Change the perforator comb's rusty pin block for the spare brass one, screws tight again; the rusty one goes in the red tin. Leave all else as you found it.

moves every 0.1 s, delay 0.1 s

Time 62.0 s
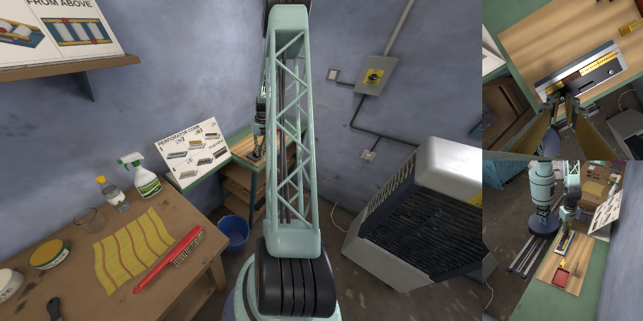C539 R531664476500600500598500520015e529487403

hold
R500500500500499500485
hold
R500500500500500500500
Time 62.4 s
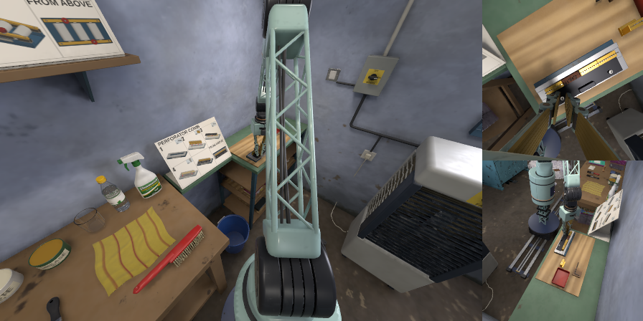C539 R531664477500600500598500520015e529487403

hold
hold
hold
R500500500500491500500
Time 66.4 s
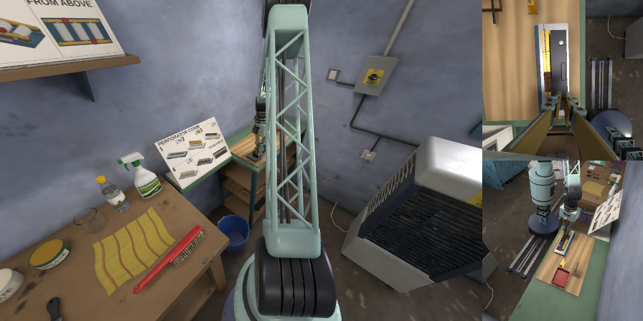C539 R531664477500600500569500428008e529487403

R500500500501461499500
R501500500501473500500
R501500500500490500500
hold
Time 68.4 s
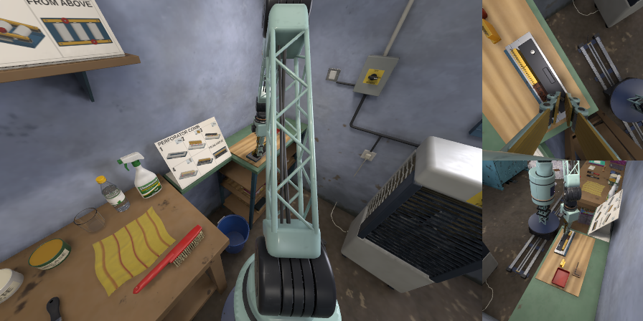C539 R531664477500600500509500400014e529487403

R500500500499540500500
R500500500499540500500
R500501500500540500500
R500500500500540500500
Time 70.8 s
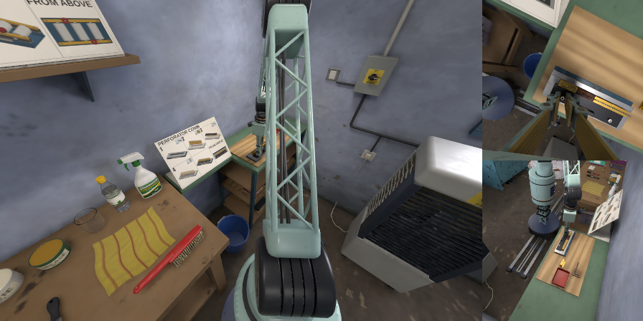C539 R531664477500600500547500588014e529487403

R500500500500540500500
R500500500500540500500
R500500500500540500500
R500500500500529500500
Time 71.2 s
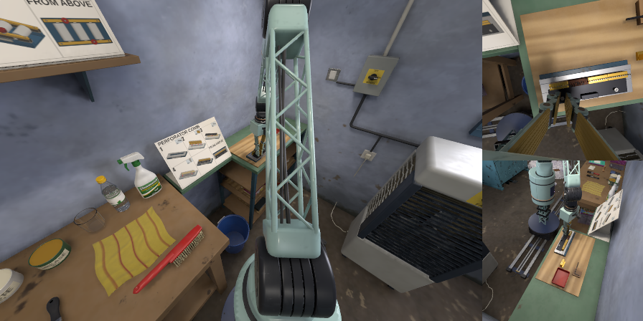C539 R531664477500600500589500545014e529487403

R500500500500513500500
hold
hold
R499500500500500500486
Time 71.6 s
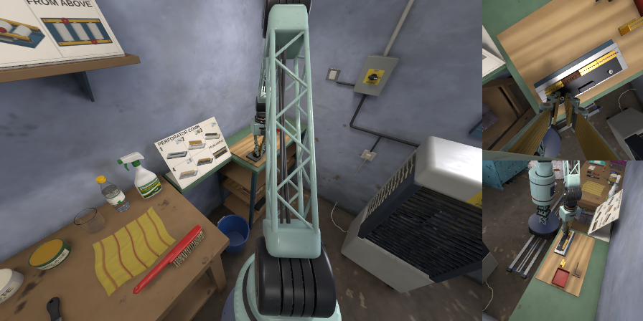C539 R531664477500600500598500520014e529487403

hold
R500500500
hold
R500500500500495500500
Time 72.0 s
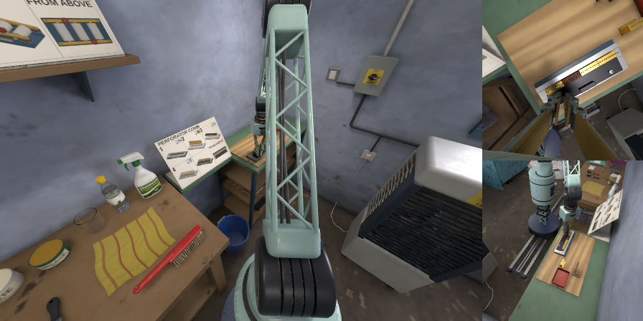C539 R531664477500600500598500519009e529487403

R500500500500481500500
R500500500500467500500
R500500500500460500500
R500500500500459500500
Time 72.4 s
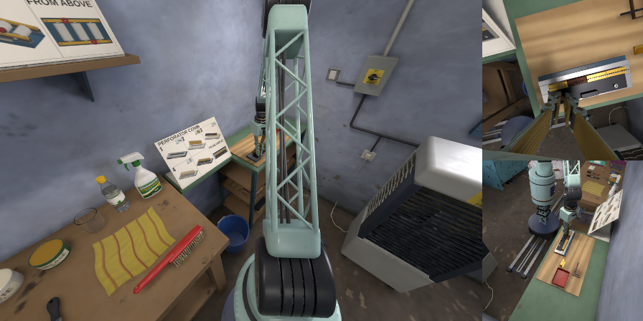C539 R531664477500600500585500552008e529487403

R500500500500460500500
R501500500500460500500
R501500500500460500500
R500500500500460500500
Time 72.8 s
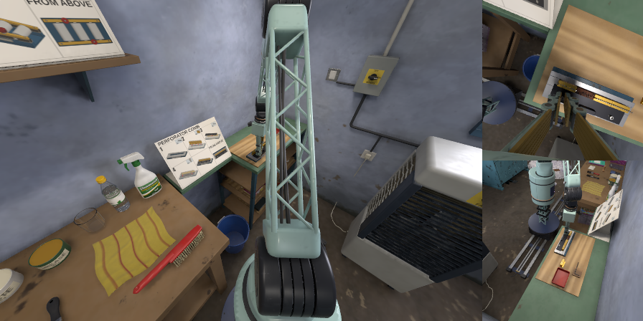C539 R531664477500600500539500592008e529487403

R500500500500460500500
R500500500500460500500
R500500500500460500500
R500500500500460500500
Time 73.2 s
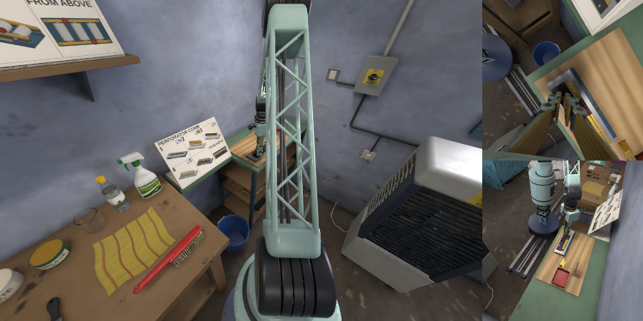C539 R531664477500600500478500598008e529487403

R500500500500460500500
R500500500500460500500
R500500500500460500500
R500500500500460500500
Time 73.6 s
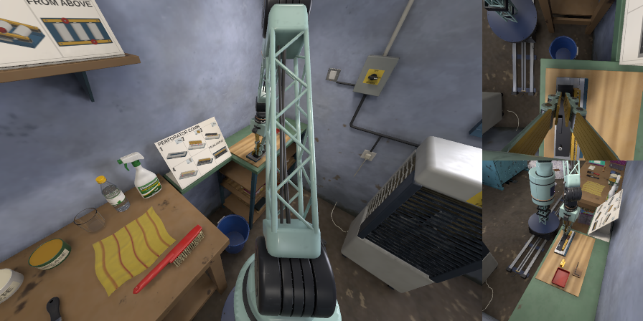C539 R531664477500600500426500567008e529487403

R500500500500460500500
R500500500500460500500
R500500500500460500500
R500500500500460500500
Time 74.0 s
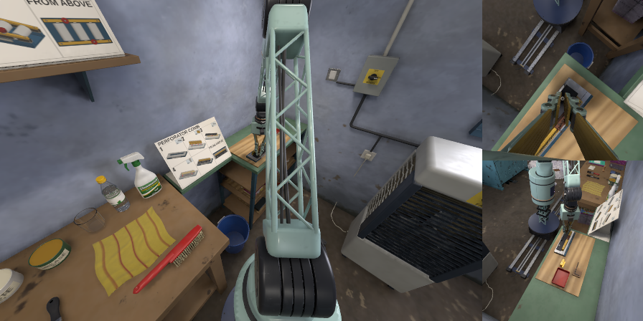C539 R531664477500600500401500512008e529487403

R500500500500460500500
R500500500500460500500
R501500500500460500500
R501501500500460500500
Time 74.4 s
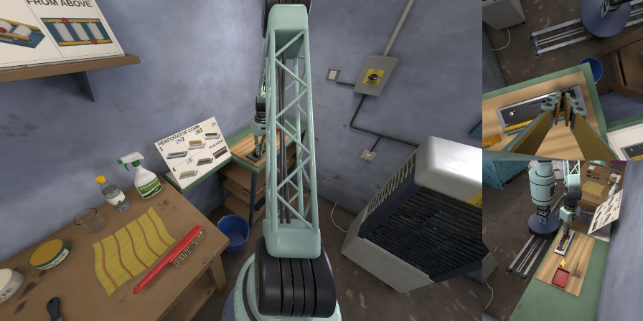C539 R531664477500600500412500452008e529487403

R500501500500460500500
R500501500500460500500
R500501500500460500500
R501501500500460500500
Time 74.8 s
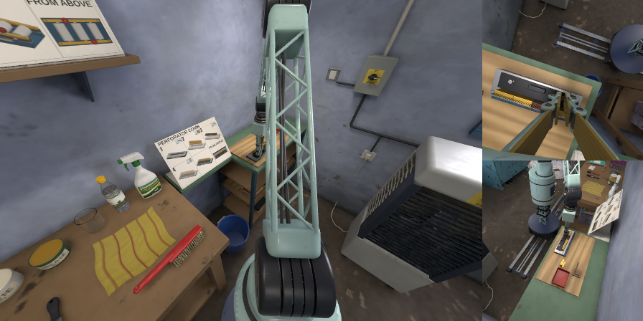C539 R531664477500600500456500410008e529487403

R501501500500460500500
R501501500500460500500
R500501500500460500500
R500501500500460500500
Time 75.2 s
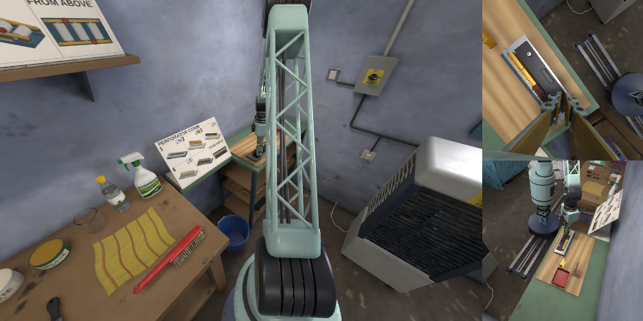C539 R531664477500600500516500401008e529487403

R501501500500459500500
R501501500500460500500
R501501500501460500500
R500501500500460500500
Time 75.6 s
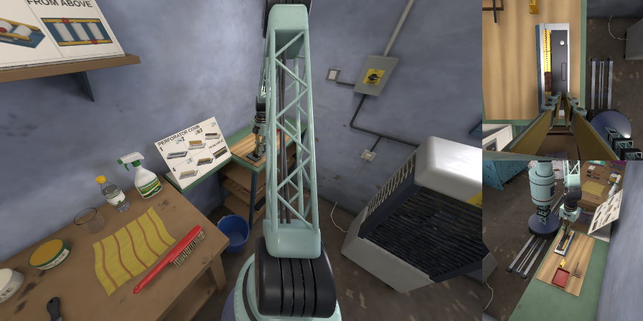C539 R531663477500600500571500429008e529487403

R500501500500460500500
R500501500500468500500
R501501500501484500500
R501501500500496500500
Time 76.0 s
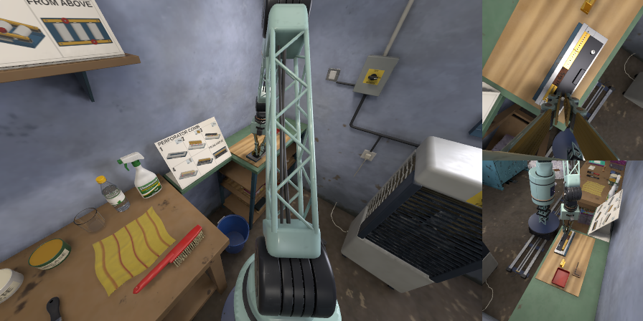C539 R531663477500600500597500474008e529487403

hold
hold
R500501500500500499510
R500501500500500500505
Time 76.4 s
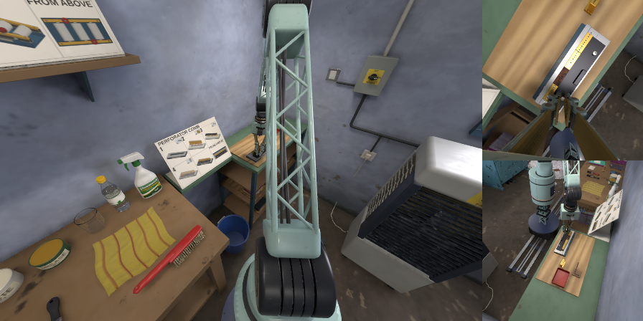C539 R531663477500600500597500475008e529487403

hold
R501500500500501500500
R500500500500508500500
R500500500500524500500
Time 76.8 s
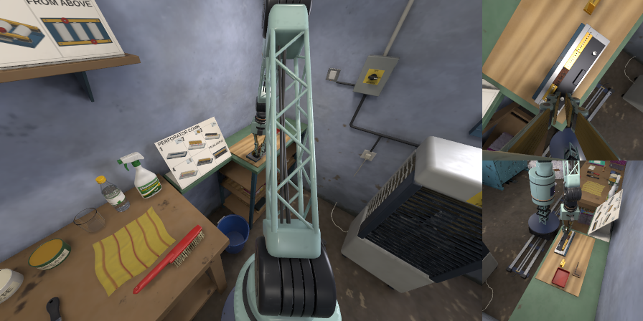C539 R531664477500600500596500474014e529487403

R500500500500536500500
R500500500500540500500
R500500500500541500500
R500500500500541500500
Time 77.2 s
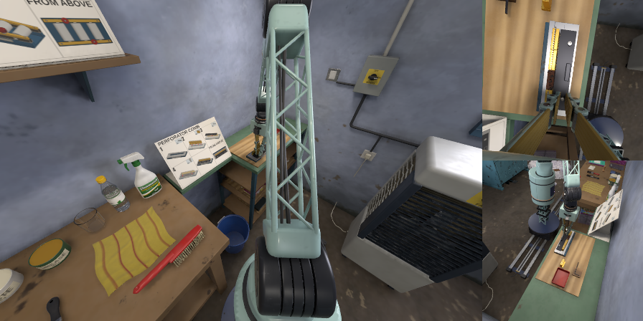C539 R531664477500600500569500428014e529487403

R500500500500540500500
R500500500500540500500
R500500500500540500500
R500500500500540500500
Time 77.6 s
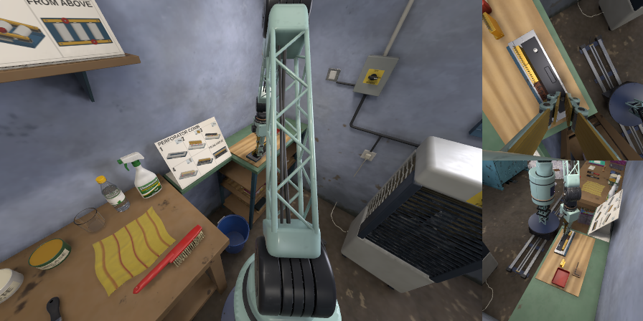C539 R531664477500600500514500401014e529487403

R500500500500540500500
R500500500499540500500
R500500500499540500500
R500500500500540500500
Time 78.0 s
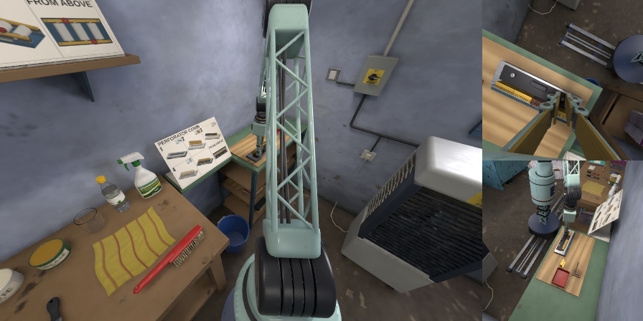C539 R531664477500600500454500411014e529487403

R499500500500540500500
R500500500500540500500
R500500500500540500500
R500500500500540500500
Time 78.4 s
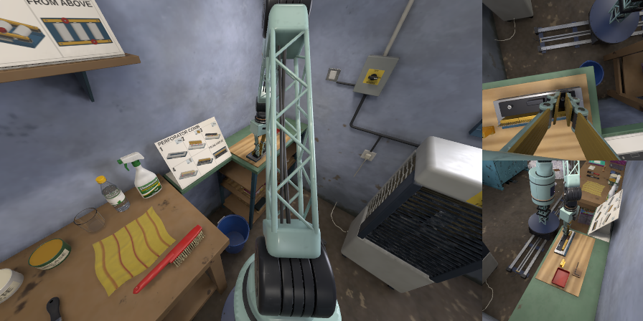C539 R531664477500600500411500454014e529487403

R500500500500540500500
R500500500500540500500
R500500500500540500500
R500500500500540500500
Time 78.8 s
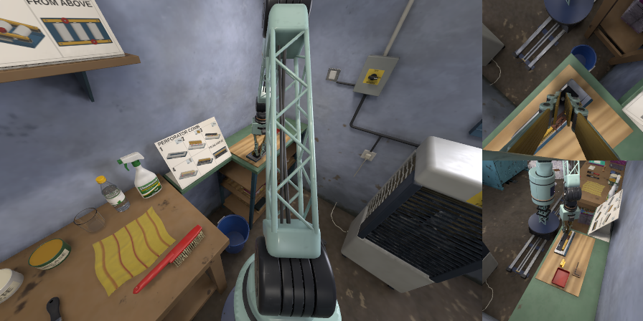C539 R531664477500600500401500514014e529487403

R500500500500540500500
R500500500500540500500
R500500500500540500500
R500500500500540500500
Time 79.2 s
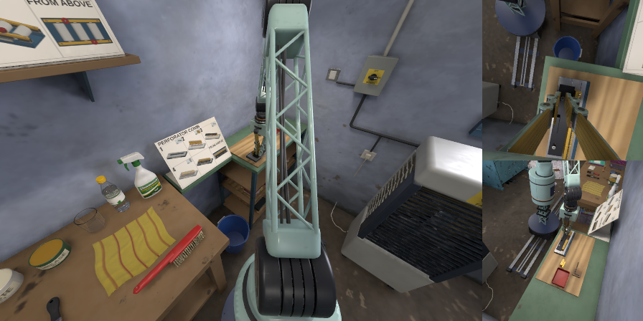C539 R531664477500600500427500569014e529487403

R500500500500540500500
R500500500500540500500
R500500500500540500500
R500500500500540500500
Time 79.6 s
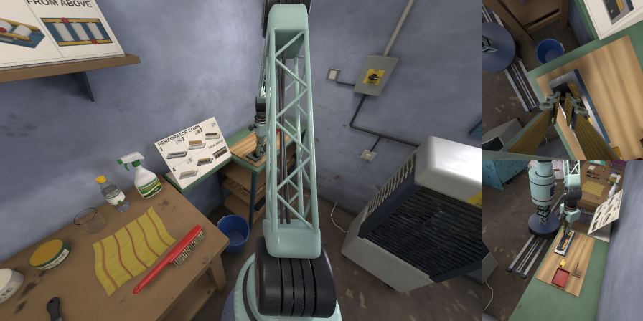C539 R531664477500600500480500598014e529487403

R500500500500540500500
R500500500500540500500
R500500500500540500500
R500500500500540500500
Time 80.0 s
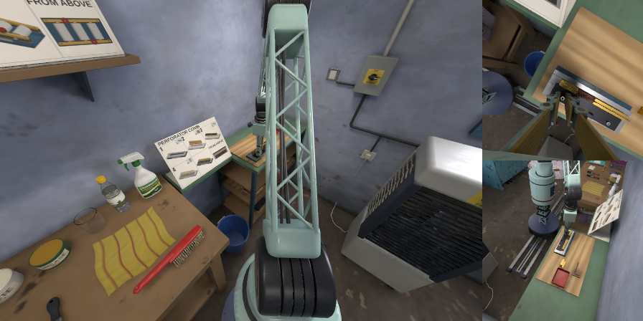C539 R531664477500600500541500591014e529487403

R500500500500540500500
R500500500500541500500
R500500500500540500500
R500500500500539500500
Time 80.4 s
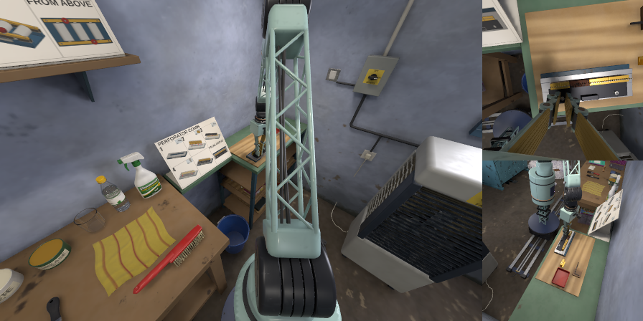C539 R531664477500600500586500550014e529487403

R500500500500528500500
R500500500500512500500
hold
hold
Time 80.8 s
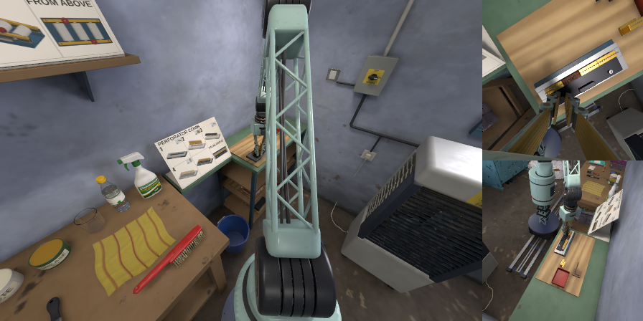C539 R531664477500600500598500519014e529487403

R500500500500499500486
hold
hold
hold
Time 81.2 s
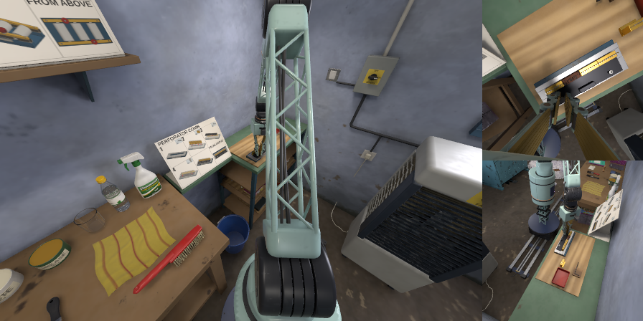C539 R531664477500600500598500520010e529487403

hold
hold
hold
R500500500500488500500
R500500500501471500500
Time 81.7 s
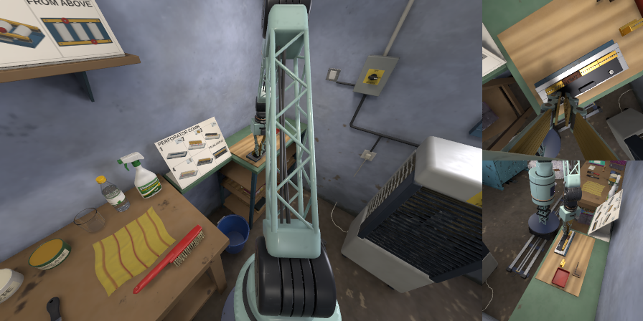C539 R531664477500600500598500522008e529487403

R500500500501462500500
R500500500500460500500
R500500501499460500500
R500500500499460500500
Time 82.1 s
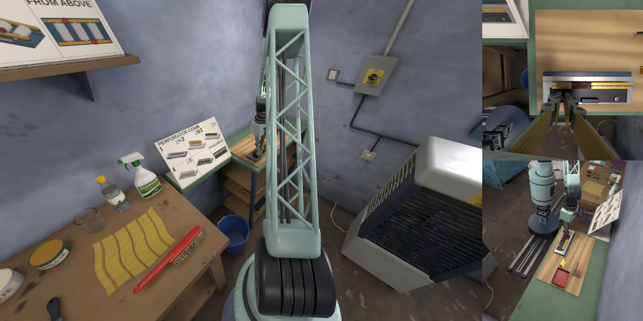C539 R531664476500600500570500572009e529486403

R500500500501460500500
R500500500501460500500
R500500500500460500500
R500500500499460500500
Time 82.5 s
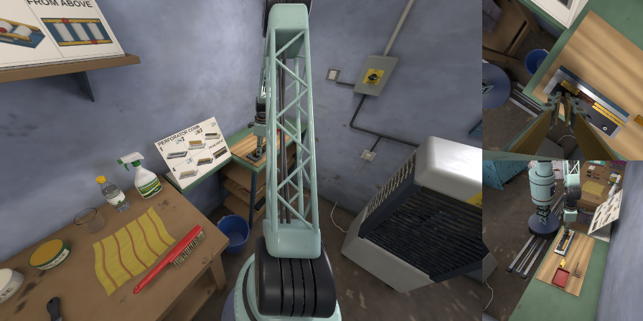C539 R531664477500600500516500599009e529486403

R500500500500460500500
R500500500500460500500
R500500500500460500500
R500500500500460500500
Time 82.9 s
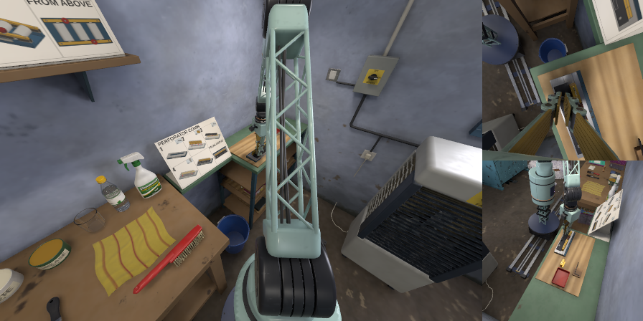C539 R531664477500600500455500590009e529487403

R500500500500459500500
R500500500500460500500
R500501500500460500500
R500501500500460500500
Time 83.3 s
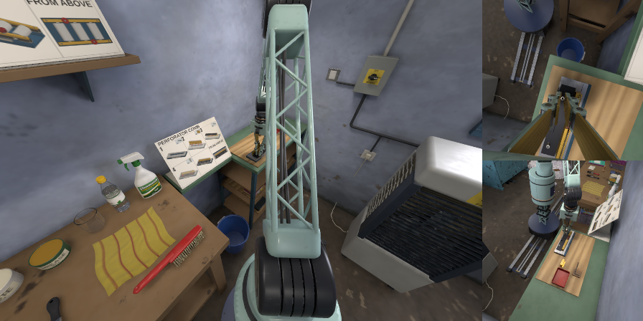C539 R531664477500600500412500547008e529487403

R500501500500460500500
R500501499501460500500
R500501500500460500500
R500501500500460500500
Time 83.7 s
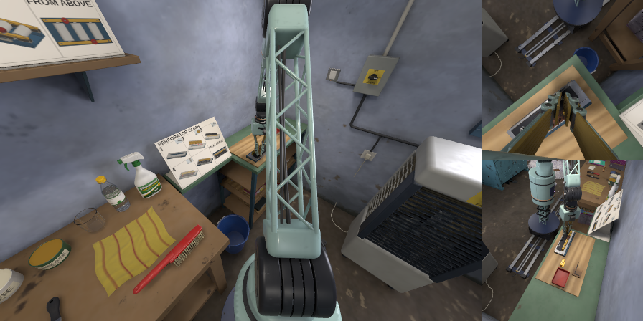C539 R531664477500600501401500487008e529487403

R501501500499460500500
R501501500500460500500
R501501500500460500500
R500501500500460500500
